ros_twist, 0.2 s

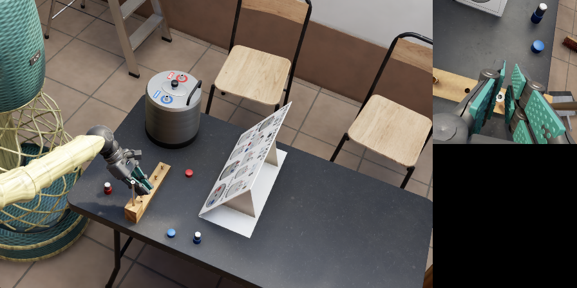R 677 -201 101, 65 -3 -76, -4 -100 0, 12. Camera 1081 -1120 1535, -13 64 -76, 94 31 10

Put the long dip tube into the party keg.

twist: {linear: {x: -0.017, y: 0.124, z: 0.186}, angular: {x: 0.01, y: -0.01, z: 0.13}}
gripper: {position: 0.000}
